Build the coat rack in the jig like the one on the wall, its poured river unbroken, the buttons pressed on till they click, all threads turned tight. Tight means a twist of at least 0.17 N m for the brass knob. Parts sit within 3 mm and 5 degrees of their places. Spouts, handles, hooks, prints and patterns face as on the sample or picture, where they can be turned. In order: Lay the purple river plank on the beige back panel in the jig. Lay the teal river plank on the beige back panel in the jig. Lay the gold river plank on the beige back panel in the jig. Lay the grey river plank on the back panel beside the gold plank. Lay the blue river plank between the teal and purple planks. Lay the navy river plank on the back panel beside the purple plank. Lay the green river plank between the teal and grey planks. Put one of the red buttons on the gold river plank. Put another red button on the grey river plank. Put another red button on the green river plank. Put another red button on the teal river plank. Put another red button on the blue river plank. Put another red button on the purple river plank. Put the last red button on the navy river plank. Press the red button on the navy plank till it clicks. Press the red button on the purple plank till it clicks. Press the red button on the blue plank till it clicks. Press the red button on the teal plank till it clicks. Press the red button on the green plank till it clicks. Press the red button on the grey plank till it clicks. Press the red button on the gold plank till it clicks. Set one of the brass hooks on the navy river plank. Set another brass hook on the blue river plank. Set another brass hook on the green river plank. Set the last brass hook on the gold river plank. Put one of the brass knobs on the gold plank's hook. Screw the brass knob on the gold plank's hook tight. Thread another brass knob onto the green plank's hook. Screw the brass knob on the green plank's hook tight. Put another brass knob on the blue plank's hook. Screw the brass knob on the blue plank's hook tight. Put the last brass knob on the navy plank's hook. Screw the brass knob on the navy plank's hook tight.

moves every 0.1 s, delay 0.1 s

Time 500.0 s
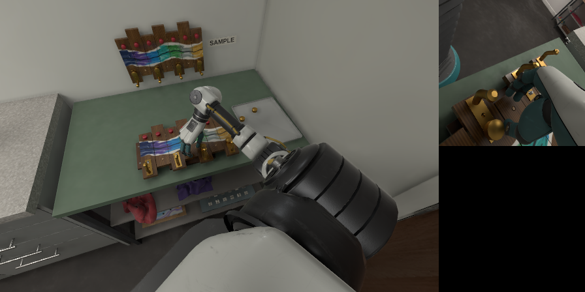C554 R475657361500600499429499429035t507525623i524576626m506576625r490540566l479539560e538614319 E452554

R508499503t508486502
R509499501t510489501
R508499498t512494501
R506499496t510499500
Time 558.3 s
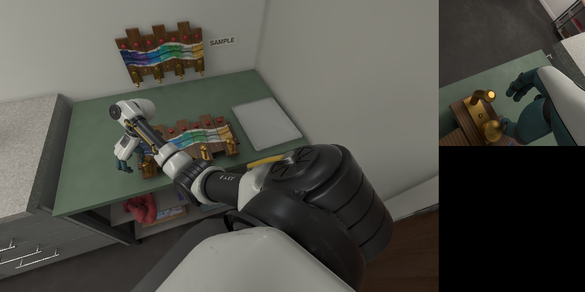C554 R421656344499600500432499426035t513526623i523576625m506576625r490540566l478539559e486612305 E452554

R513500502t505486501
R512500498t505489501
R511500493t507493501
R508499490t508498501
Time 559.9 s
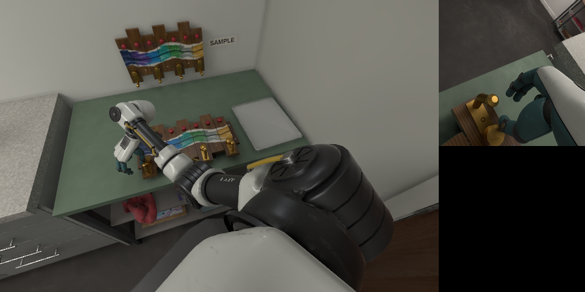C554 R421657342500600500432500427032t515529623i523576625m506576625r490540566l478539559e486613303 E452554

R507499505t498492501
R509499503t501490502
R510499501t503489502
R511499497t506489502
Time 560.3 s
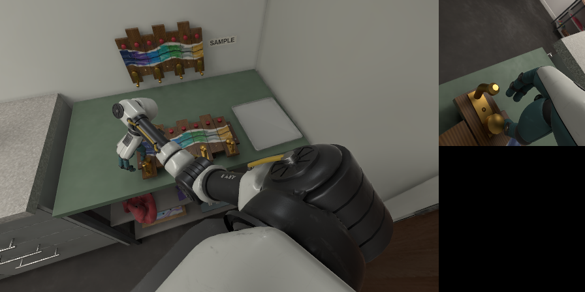C554 R423657345499600500432500427037t508524623i523576625m506576625r490540566l478539559e488613305 E452554

R510499494t508491501
R508500490t510495501
R504499488t511499501
R500499487t509504500
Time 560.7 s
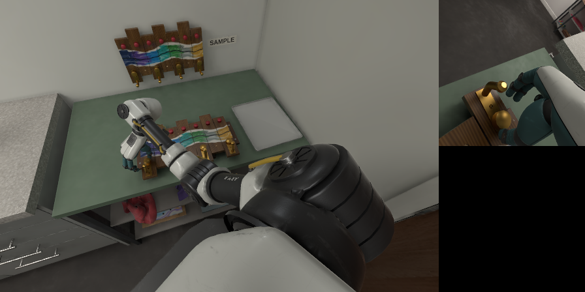C554 R426657343500600500432500427051t512509624i523576625m506576625r490540566l478539559e490615302 E452554

R496499487t507508500
R493499489t504511500
R490499491t501514499
R488498494t497515499
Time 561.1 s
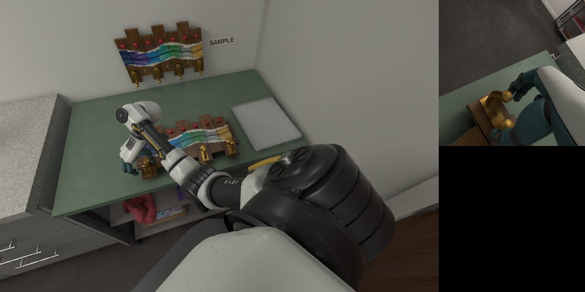C554 R425657340500600500432500427053t523508625i523576625m506576625r490540566l478539559e489616300 E452554

R488498498t495515499
R489498503t493510499
R491498507t488507499
R494498509t488501500
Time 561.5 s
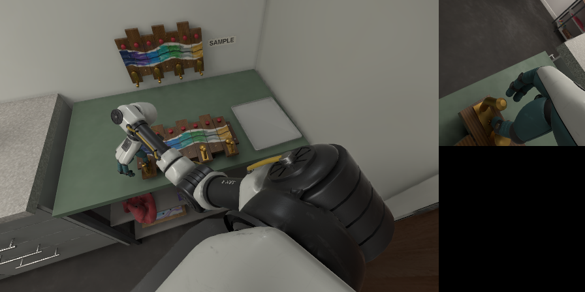C554 R422657341500600500432500427035t524526623i523576625m506576625r490540566l478539559e486614302 E452554

R499499509t489496501
R504499508t493493501
R507499506t496491501
R509499504t499490501
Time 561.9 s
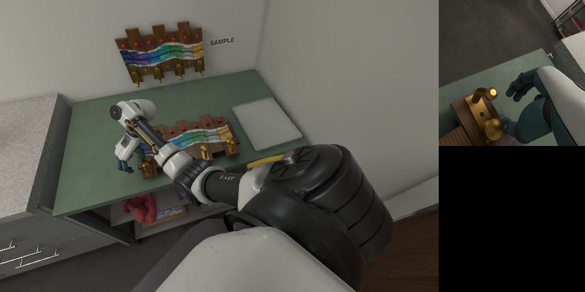C554 R422657344500600500432500427034t511527623i523576625m506576625r490540566l478539559e486612304 E452554

R512499503t502490501
R516499504t505491501
R516499503t507494501
R508498501500500500500t505499501
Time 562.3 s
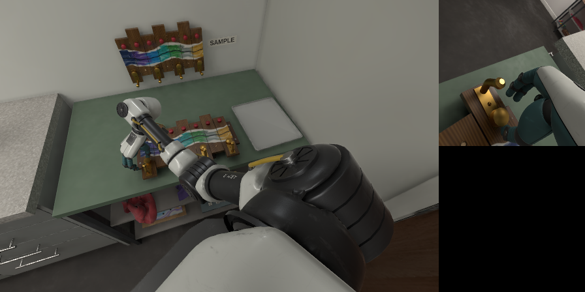C554 R427658347500600500432500427045t511515624i523576625m506576625r490540566l478539559e491614306 E452554

Rt503502500
Rt501503500
R499499498
hold
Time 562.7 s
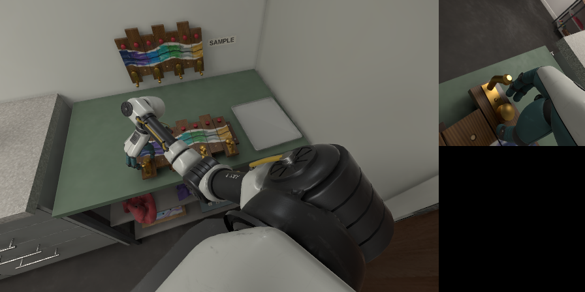C554 R428657347500600500432500427044t515516624i523576625m506576625r490540566l478539559e491614306 E452554

Rt500501500
hold
R501499498
hold
hold
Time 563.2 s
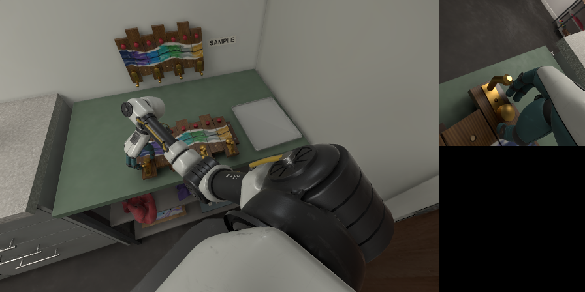C554 R428658347500600500432500427043t515517625i523576625m506576625r490540566l478539559e491614306 E452554

R500498499
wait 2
R499498497
R497498495
R496498494
R496498494
R495498494
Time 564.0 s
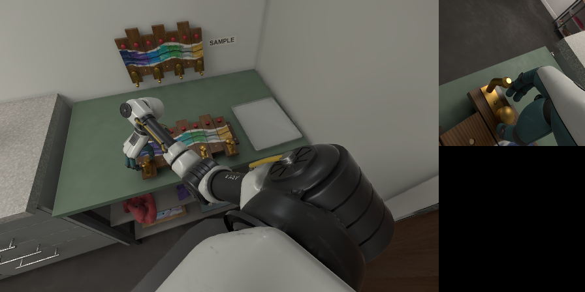C554 R427658346500600500432500427045t515516625i523576625m506576625r490540566l478539559e490614305 E452554

R495499493t500503500
R498499492t500505499
R500498492t500508499
R500498491t501511499
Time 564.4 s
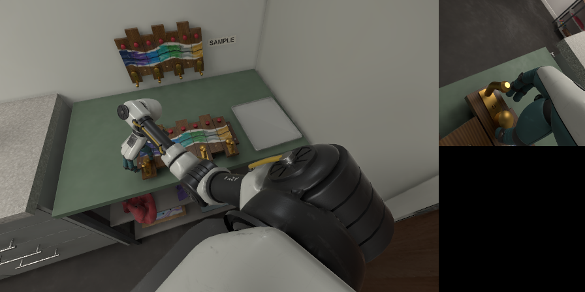C554 R426658344500600500432500427050t513510624i523576625m506576625r490540566l478539559e490615303 E452554

R499499490t503513499
R498498490t503515499
R496498490t503517499
R494498490t501519499
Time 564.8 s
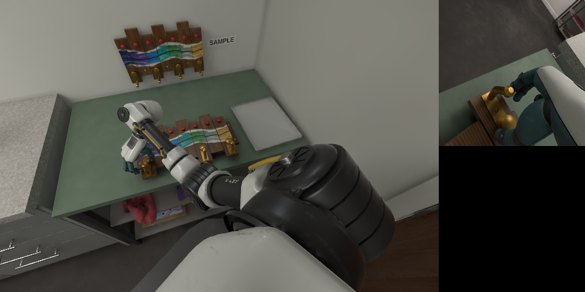C554 R427658342500600500432500427052t516509624i523576625m506576625r490540566l478539559e490616301 E452554

R492498492t499520498
R490498494t496519498
R490498498t493513498
R492499501t492505499
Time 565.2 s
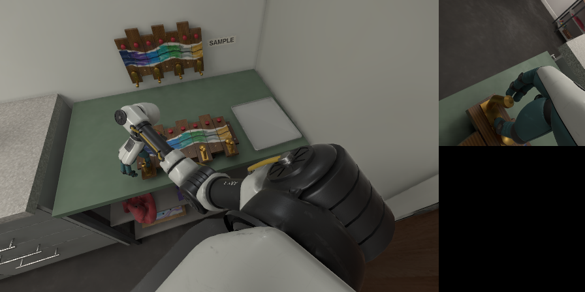C554 R424657340500600500432500427032t519528623i523576625m506576625r490540566l478539559e488616300 E452554

R495499502t496496500
R496498502t499490501
R497498502t500487502
R498498504t500486502
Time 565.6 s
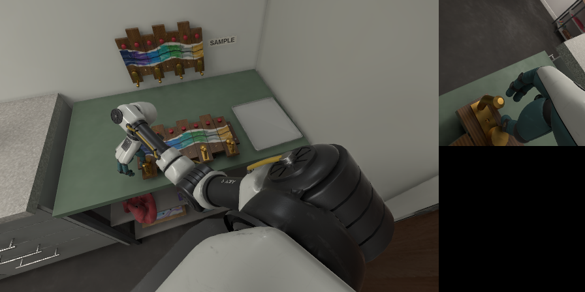C554 R422658340500600499432500427031t515529622i523576625m506576625r490540566l478539559e487614301 E452554

R500499506t499485502
R502500508t498484501
R504500508t498483501
R506500507t499482501
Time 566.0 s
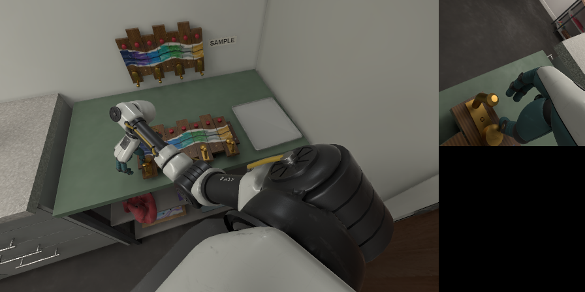C554 R421657343500600500432500427037t514524623i523576625m506576625r490540566l478539559e486613304 E452554

R508500505t501483501
R509500503t504485501
R509499501t506489501
R508499498t508496501
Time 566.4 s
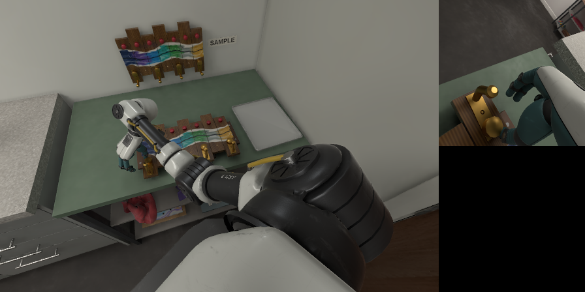C554 R423657345500600500432500427050t509511624i523576625m506576625r490540566l478539559e487612304 E452554

R507499496t508501500
R506499496t506505500
R505499495t506509500
R504498493t505511500
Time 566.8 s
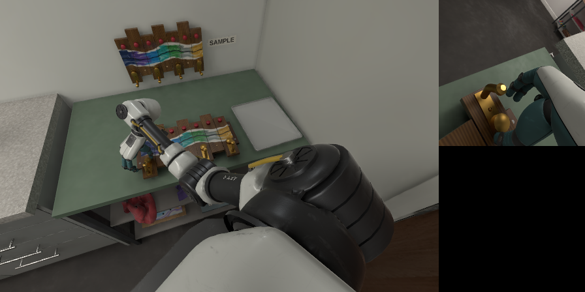C554 R426658344500600500432500427055t515505624i523576625m506576625r490540566l478539559e489614304 E452554

R502498492t504513500
R500498491t503515500
R498498490t502517500
R496498491t500518499
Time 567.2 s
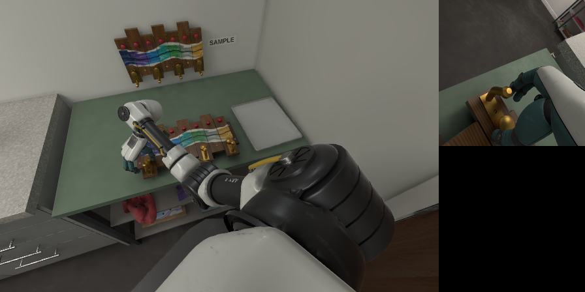C554 R427658342500600500432500427052t520508625i523576625m506576625r490540566l478539559e490616301 E452554

R494498492t497517498
R493498493t494515498
R493498495t493509499
R494499498t494502500
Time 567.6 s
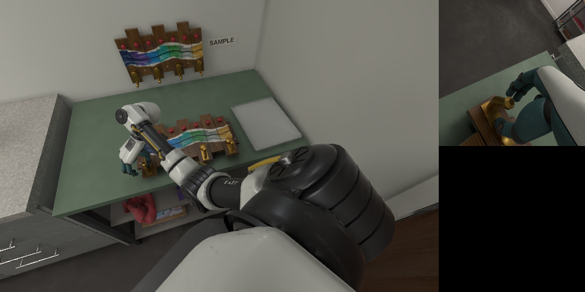C554 R425658340500600500432500427034t519526623i523576625m506576625r490540566l478539559e489616300 E452554

R495499499t497494501
R495498500t499491501
R495498501t499489501
R495498504t498489501
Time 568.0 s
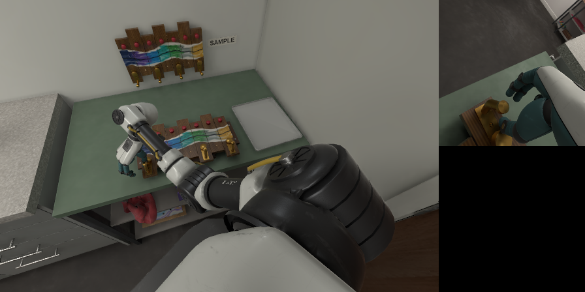C554 R423658340500600500432500427035t516526624i523576625m506576625r490540566l478539559e488615300 E452554

R497499505t497489500
R498499507t496489500
R501499508t495487500
R503499508t495486501
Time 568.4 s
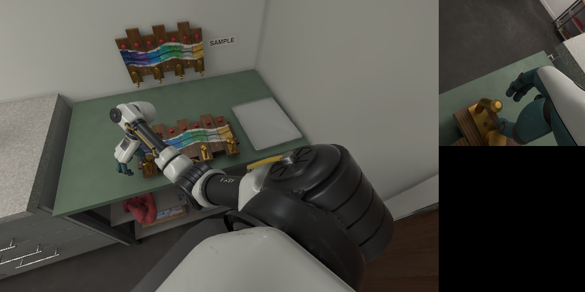C554 R421657342500600499432499427036t517524623i523576625m506576625r490540566l478539559e486613303 E452554

R505499507t496484501
R507500507t499483501
R509500505t501483501
R510500503t504485501
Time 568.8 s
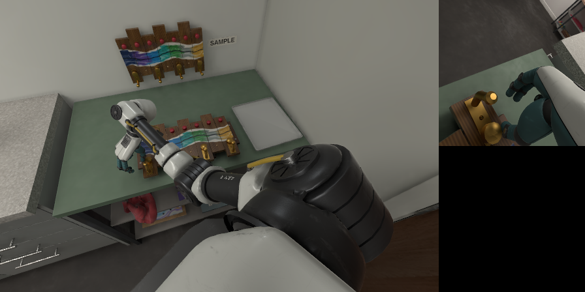C554 R422657344499600500432499427040t509520623i523576625m506576625r490540566l478539559e487612304 E452554

R509500500t508489501
R508499497t509496501
R506498495t508502501
R505498495t506506501
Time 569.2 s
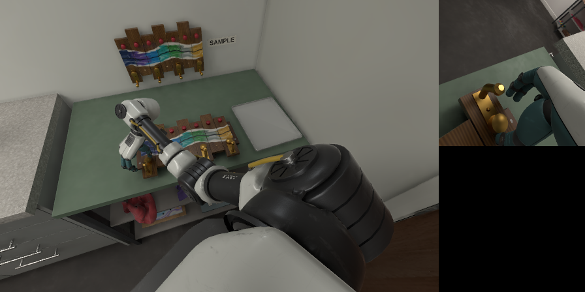C554 R425658344500600500432500427057t513504624i523576625m506576625r490540566l478539559e489614304 E452554

R504499494t505510501
R503499493t504512500
R501499492t503514500
R499498491t502515499
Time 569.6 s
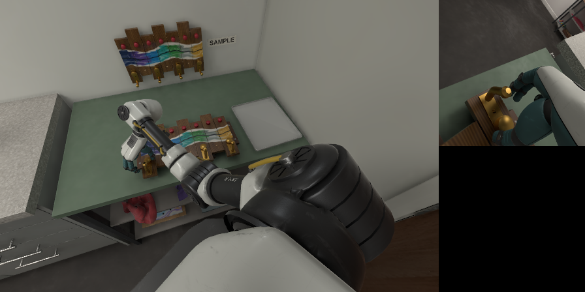C554 R426658343500600500432500427055t517506625i523576625m506576625r490540566l478539559e490615303 E452554

R497498491t500516499
R495498492t498516499
R493498493t496515498
R492498495t494513498
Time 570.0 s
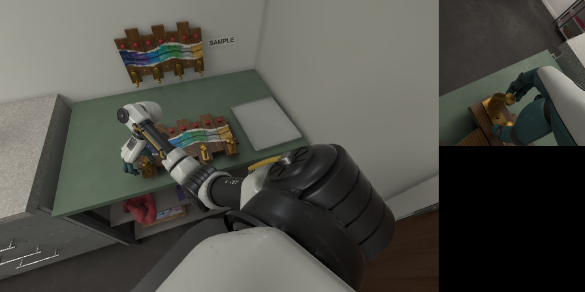C554 R426658341500600500432500427044t522516625i523576625m506576625r490540566l478539559e489616301 E452554

R492498497t492509498
R493498499t493502500
R494498500t496497501
R495498501t500492501
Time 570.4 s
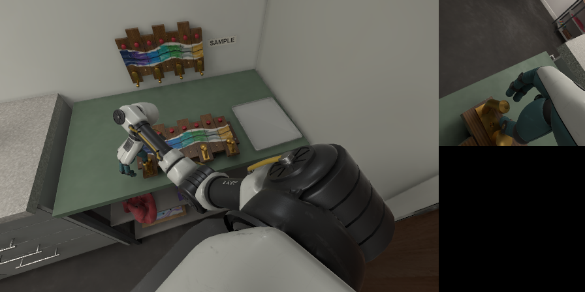C554 R424658340500600500432500427033t515527623i523576625m506576625r490540566l478539559e488616300 E452554

R496498501t501491501
R497499503t501491501
R498499505t500491501
R499499507t498490501
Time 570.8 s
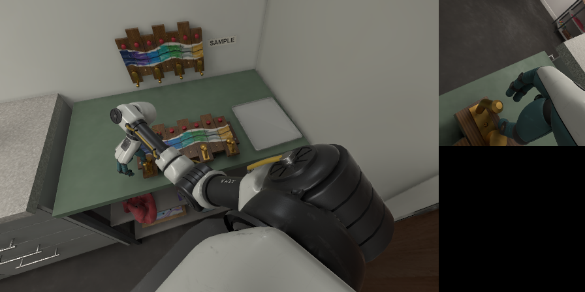C554 R422658341500600499432500427037t518524624i523576625m506576625r490540566l478539559e486614302 E452554

R501499508t496488501
R503499508t495487501
R505500508t494485501
R507500508t493482501
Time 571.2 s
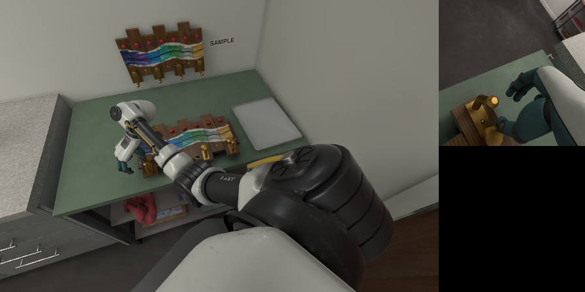C554 R421657343500600499432499427035t519526624i523576625m506576625r490540566l478539559e486613304 E452554

R509500508t492480501
R500499499500500500500t492477501
Rt493474501
Rt494474500
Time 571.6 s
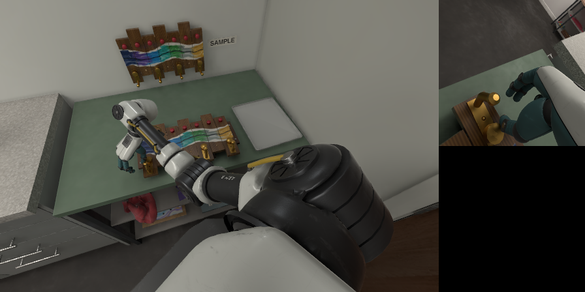C554 R422657343499600499432499427034t516526623i523576625m506576625r490540566l478539559e487613304 E452554

Rt497478499
Rt500480499
Rt505485500
Rt508493500
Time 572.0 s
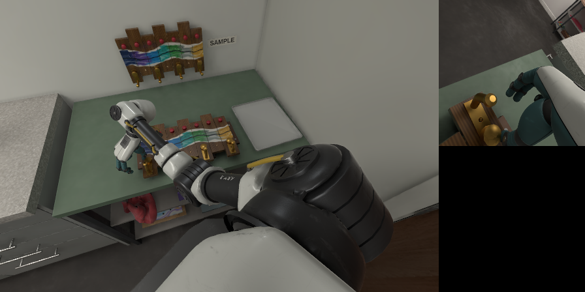C554 R421657343499600499432499427055t506505623i523576625m506576625r490540566l478539559e486612303 E452554

R501499500t510499501
R497499506t511504501
R496499509501501499500t511507501
R497499505t509508501
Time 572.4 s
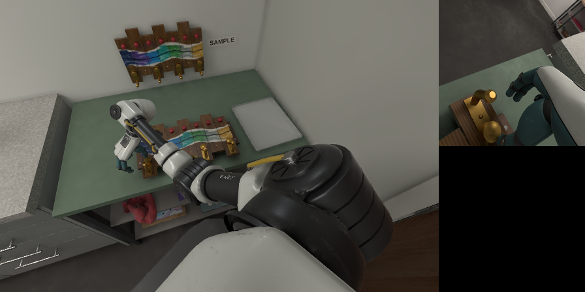C554 R420657345500600499432499427055t513505624i523576625m506576625r490540566l478539559e484610306 E452554

Rt505508500
R500499498500500500500t503509500
Rt502509500
R500498498t501509500
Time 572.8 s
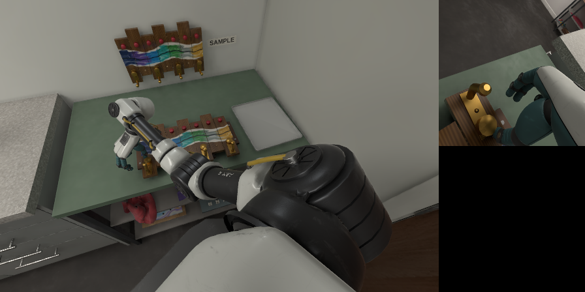C554 R420658346500600500432500427050t518511625i523576625m506576625r490540566l478539559e484610306 E452554

Rt501507500
R502498497t500505499
R504499496
R505499495t499502500
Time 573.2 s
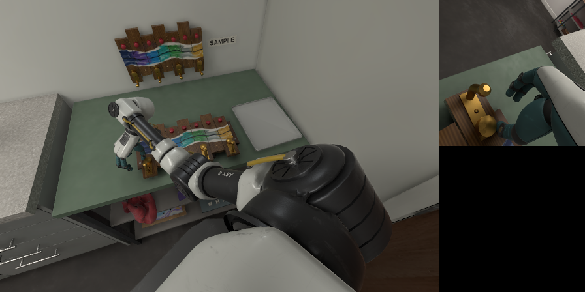C554 R420657346500600500432500427041t517520624i523576625m506576625r490540566l478539559e484610306 E452554

R505499495t501500500
R506499494
R506499494t504499500
R507499497t505498501
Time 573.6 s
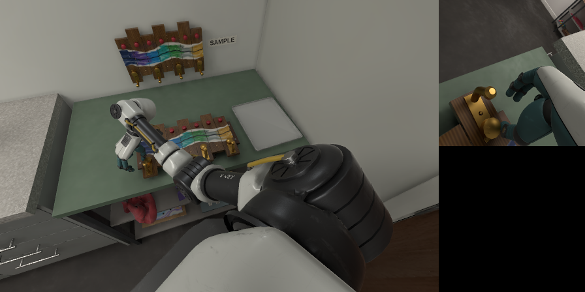C554 R422657344500600500432500427039t513522624i523576625m506576625r490540566l478539559e487612304 E452554

R506499501t506496501
R507499502t507495501
R509499501t508492501
R510500499t508490501
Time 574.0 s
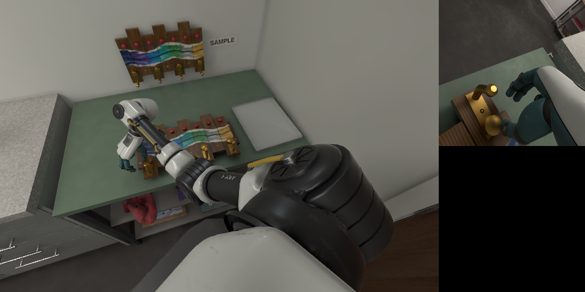C554 R423657344499600500432500427035t512525623i523576625m506576625r490540566l478539559e488613304 E452554

R511500498t510488502
R512500497t512486502
R500498499500500500500t514484502
Rt517482502
